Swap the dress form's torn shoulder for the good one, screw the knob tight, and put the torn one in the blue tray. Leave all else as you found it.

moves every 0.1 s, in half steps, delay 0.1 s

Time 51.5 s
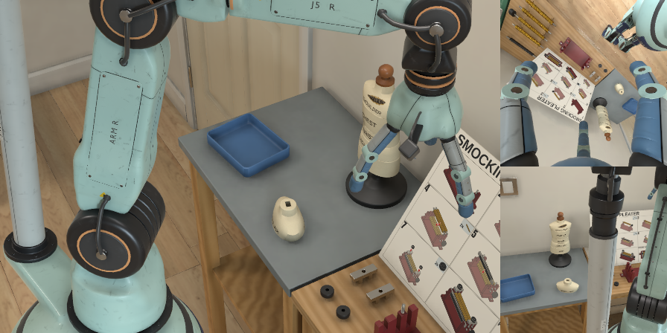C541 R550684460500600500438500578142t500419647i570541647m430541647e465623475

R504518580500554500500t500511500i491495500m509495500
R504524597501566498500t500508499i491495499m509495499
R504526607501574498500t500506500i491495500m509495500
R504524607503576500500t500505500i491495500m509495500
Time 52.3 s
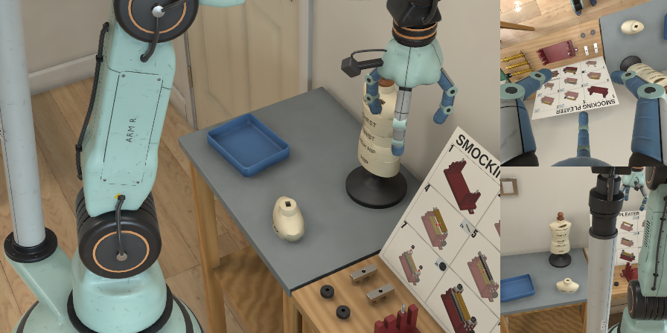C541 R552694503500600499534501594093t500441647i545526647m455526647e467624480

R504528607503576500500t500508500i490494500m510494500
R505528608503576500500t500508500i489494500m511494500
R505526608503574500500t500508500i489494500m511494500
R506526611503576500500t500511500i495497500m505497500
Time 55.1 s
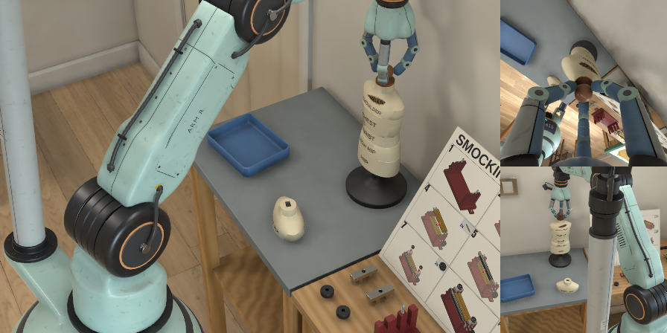C541 R555725577500600500570500428027t500480648i519511647m481511647e494649516

Rt500502499i499499500m501499500
Rt500510496i492495496m508496496
Rt500516493i485491491m515492491
R500500500500498500500t500520491i479488488m520489488
R501500498500484500500i480488488
R501500498500466500500t500515493i483490490m516490491
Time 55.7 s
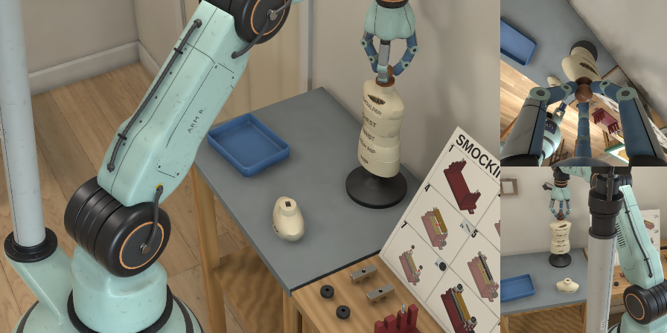C541 R555725577500600500570500429023t500481647i517510646m483510646e494649516

R501500498498436499500t500517492i482488489m518489490
R501500498498410499500i481488489m519489489
R501498498500400500500
R501498498500396500500
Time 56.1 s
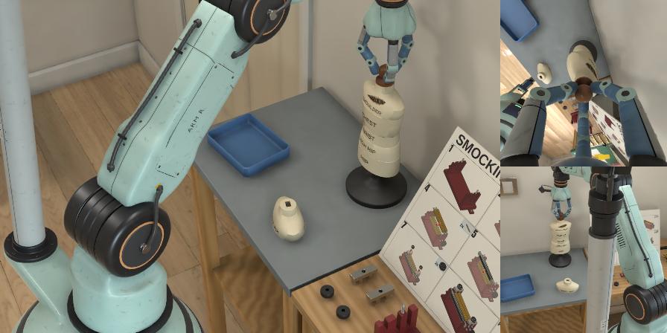C541 R555725577500600500594500466023t500481647i516510646m483509646e494649516

R501500498500396500500
R500498500498396499500
R500498500498396499500
R500500500500394500500i482487489
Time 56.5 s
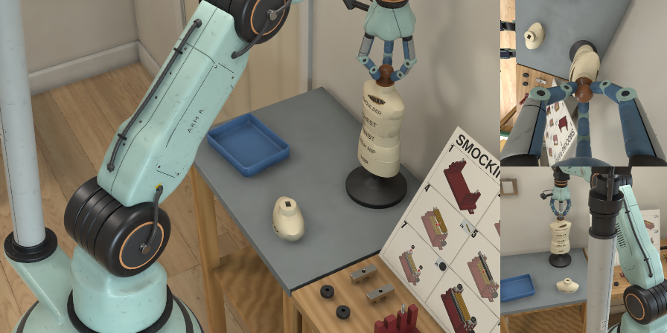C541 R555725577500600500590500543023t500481647i517510646m483510646e494649516

R500498500500396500500
R500498500500398500500
R500498500500396500500
R500498500498396499500
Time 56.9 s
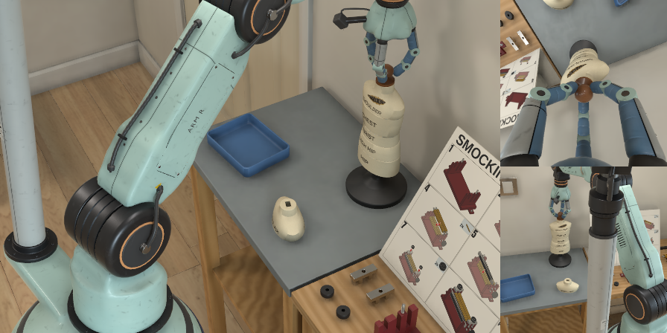C541 R555725577500600500532500595023t500481647i517510646m483510646e494649516

R500498500498398499500
R500498500500396500500
R498498499500396500500
R498498499500398500500
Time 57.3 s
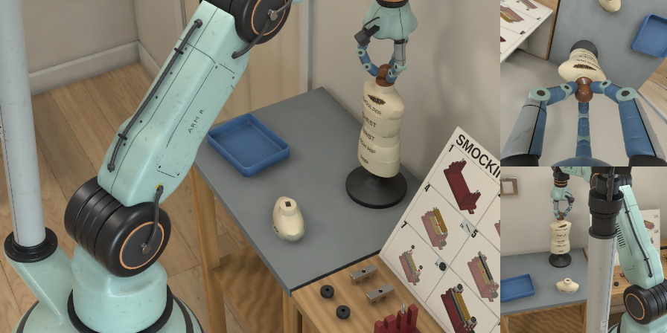C541 R555725577500600500455500589023t500481647i517510646m483510646e494650516

R498498499500396500500
R498498499500396500500
R498498499500398500500
R498498499500396500500
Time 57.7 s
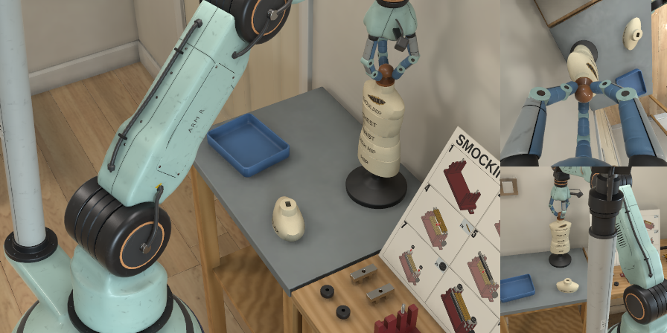C541 R555725577500600500405500532023t500481647i516510646m483510646e494649516

R498498499500398500500
R498498499500404500500
R498498499500440500500i482486489
R498498499501480498500
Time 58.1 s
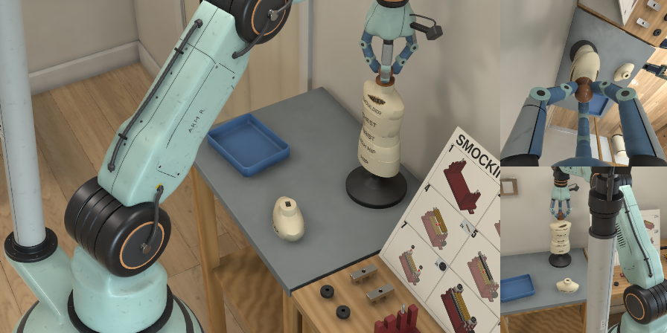C541 R555725577500600500410500456023t500481647i517510646m483510646e494650516

hold
Rt500515493i485488490m516491491
R498498499499502502500t500512495i488491493m513493493
R498498499499508502500t500504498i496497498m505497498
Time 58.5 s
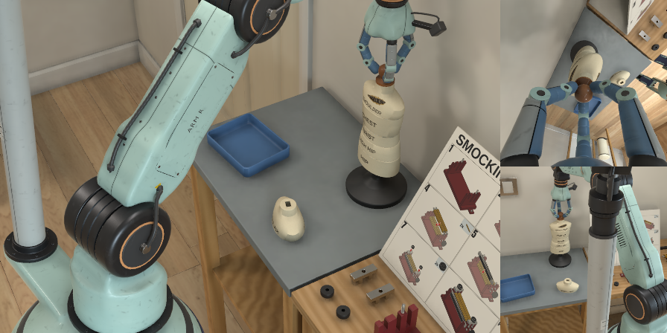C541 R555725577500600500414501449023t500481647i517510646m483510646e494649516

R498498499500518500500t500499500i501501500m499501500
R500500497500532500500t500497500i502502500m497501500
R501500498500548500500t500496500i503503500m496502500
R500500500500572500500
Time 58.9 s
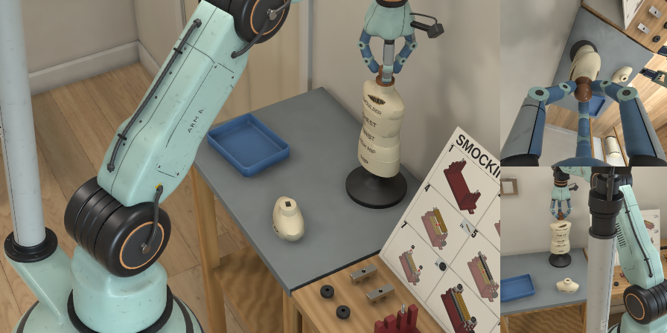C541 R555724577500600500408500461027t500478647i519510647m482511646e494649516

R500500500500592500500i502501500
R500500500500598500500
R500500500500600500500t500500499
R500500500500600500500
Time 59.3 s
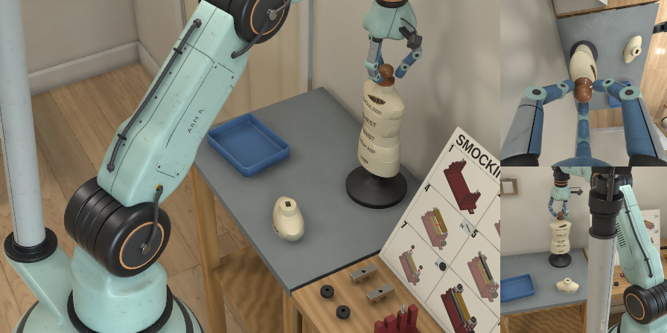C541 R555724577500600500403500524033t500475647i521512647m479512646e494649516

R500500500500598500500
R500500500502602501500
R500500500502600501500
R500500500500598500500
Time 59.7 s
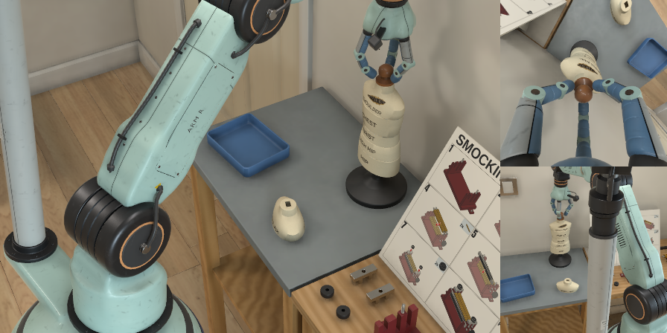C541 R555724577500600500447500585033t500475646i521512647m479512646e494649516

R502500501500600500500
R502500501500598500500
R500500500500600500500
R500500500502600501500
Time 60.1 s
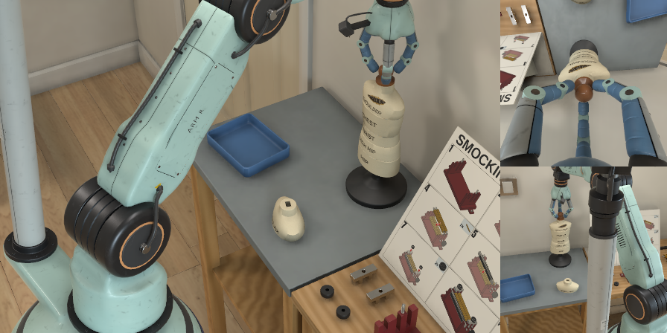C541 R555724577500600500520500598033t500475646i521512647m479512646e494649516

R500500500502600501500
R500500500500600500500
R500500500500600500500
R500500500500600500500
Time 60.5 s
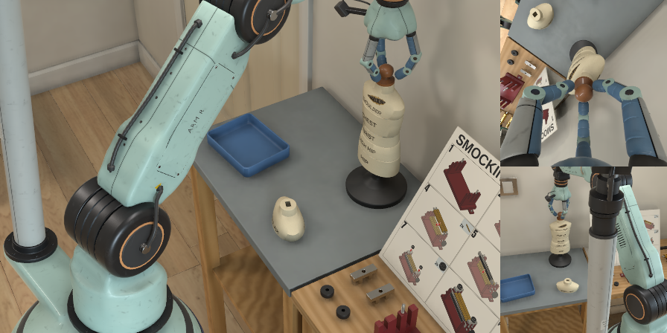C541 R555724577500600500582500557033t500475646i521512647m479512646e494649516

R500500500500598500500
R500500500500600500500
R500500500501602498500t500504500i496498500m504498500
R500500500501598498500
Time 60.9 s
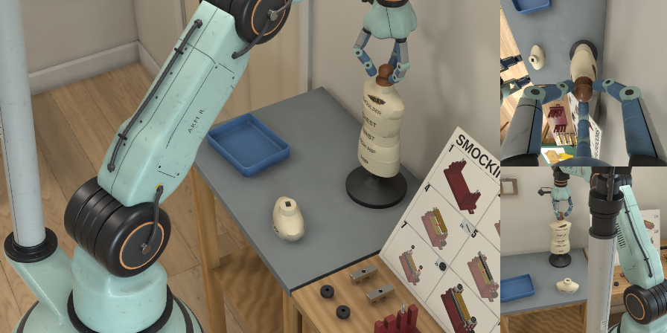C541 R555724577500600500599500483033t500475646i521512647m479512646e494650516

R500500500502592501500t500504500i496498500m504498500
R500500500502558501500t500499500i496497500m504498500
R500500500500520500500t500501499i497499499m502499499
Rt500505498i493497497m505496497
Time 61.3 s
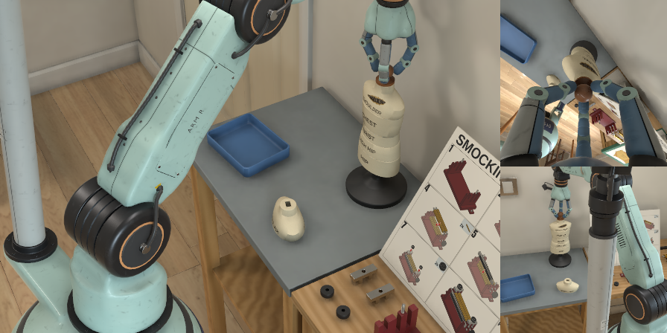C541 R555724577500600500571500429026t500478647i518510647m482511647e494649516

Rt500509497i489495495m509494495
R500500500500492500500i489494494m510494495
R500500500500454500500i489494494m510494495
R500498500500414500500
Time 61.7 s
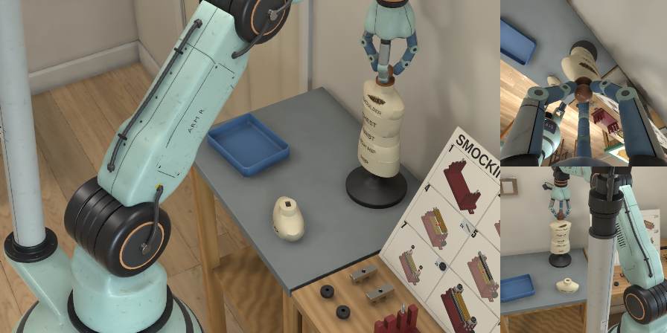C541 R555724577500600500571500430024t500480646i517510647m483510646e494649516

R500498500500398500500i490494495m511495495
R500498500498394499500
R500498500498394499500
R500498500500392500500
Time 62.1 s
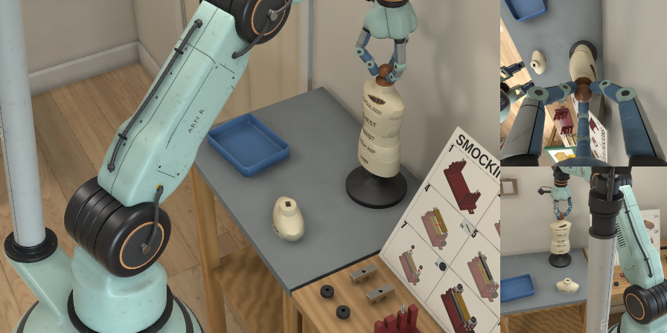C541 R555724577500600500600500494024t500480646i517510646m483510646e494650516

R500498500500394500500
R500498500500396500500
R499498502500394500500
R500498500500394500500
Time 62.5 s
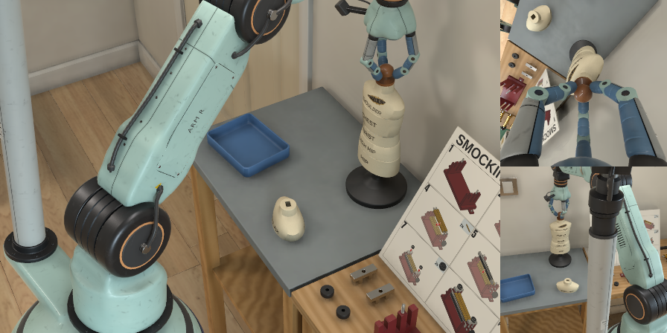C541 R555724577500600500573500569024t500480646i517510646m483510646e494650516

R498498499500394500500
R497498500498392499500
R499498502498392499500m512496495
R500498500500392500500
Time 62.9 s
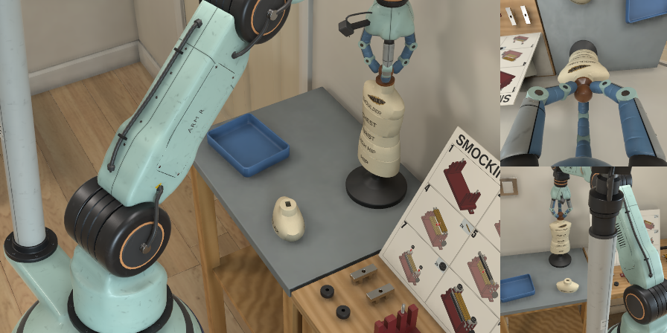C541 R555724577500600500501500600024t500480646i517510646m483510646e494649516

R498498499500394500500
R498498499500392500500
R497498500500392500500
R498498499500394500500
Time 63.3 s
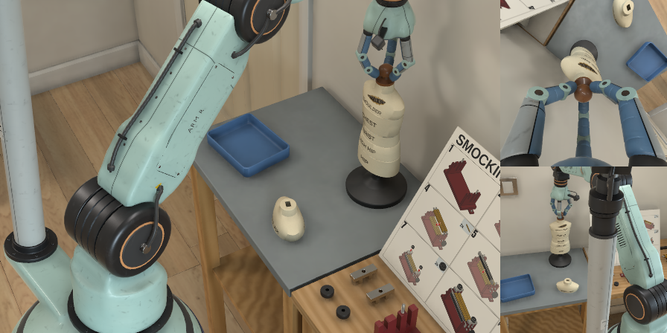C541 R555724577500600500427500568024t500480646i517509646m483510646e494649516

R498498499500394500500
R498498499500394500500
R498498499498394499500
R498498499498400499500
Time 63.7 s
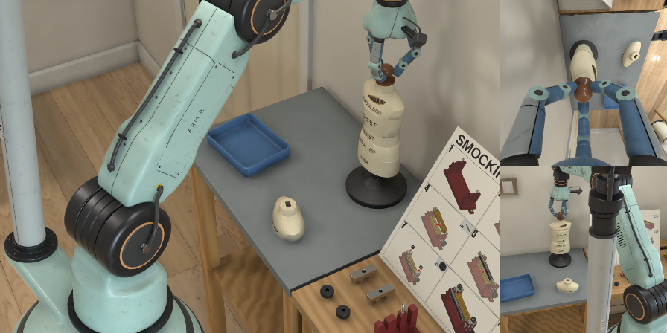C541 R555724577500600500400500495024t500480646i517509646m483510646e494649516

R498498499500438500500t500508496m512497495
hold
hold
hold
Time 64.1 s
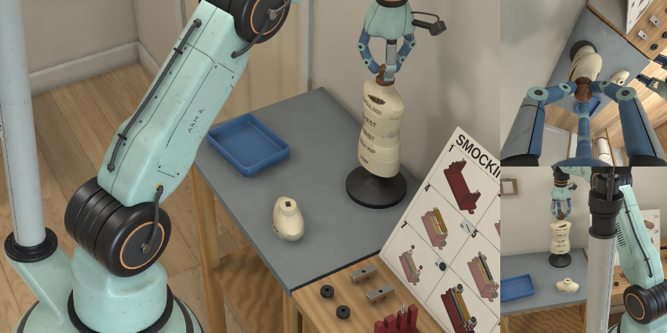C541 R555724577500600500414500449024t500480646i517509646m483510646e494649516

R498498499500508500500t500504499i495497498m506498498
R498498499500518500500t500500501i500501500m499500500
R498498499500532500500t500498500i502501500m498501500
R500500500500550500500t500498500i502502500m497501500
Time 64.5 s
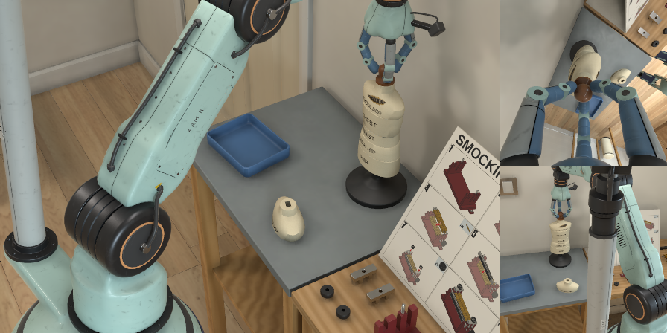C541 R555724577500600500411500454025t500479647i518509647m483511646e493649516

R500500500500572500500t500499499
R500500500500590500500
R500500500500598500500i501501500m499501500
R500500500500598500500i501501500m499501500
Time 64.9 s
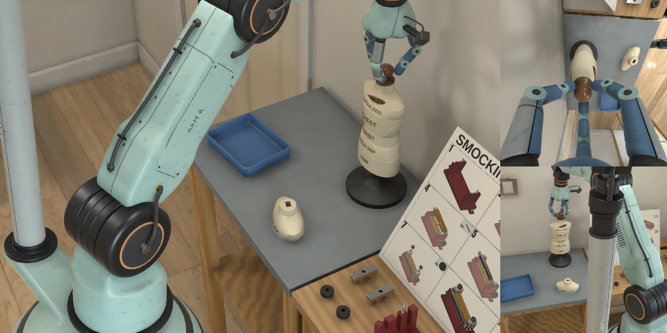C541 R555724577500600500400500506030t500477646i520511647m480511646e493649516

R500500500502600501500t500499500i501501500
R500500500502600501500m499500500
R502500501500600500500
R502500501500602500500
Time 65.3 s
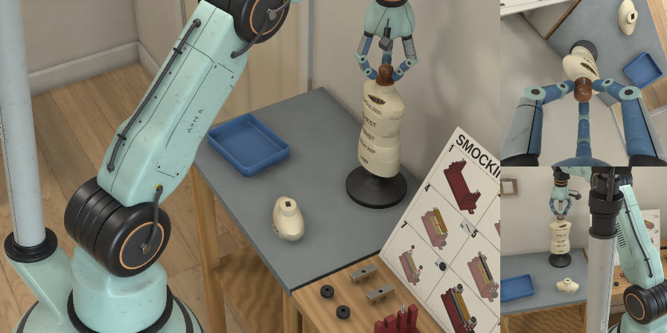C541 R555724577500600500431500572032t500476646i521512647m480512646e494649516

R500500500500600500500
R500500500500600500500
R500500500500602500500
R500500500502600501500
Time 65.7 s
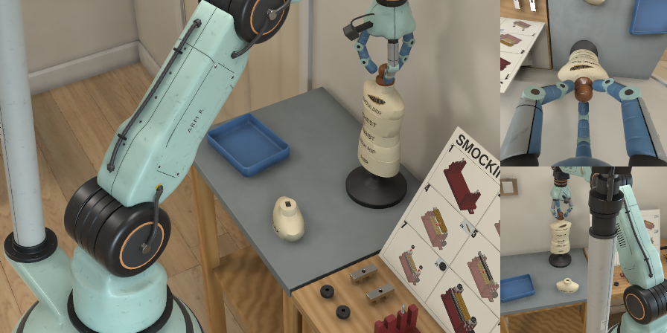C541 R555724577500600500501500600033t500476646i521512647m479512646e494649516

R500500500502600501500
R500500500500600500500
R500500500500602500500
R500500500500600500500
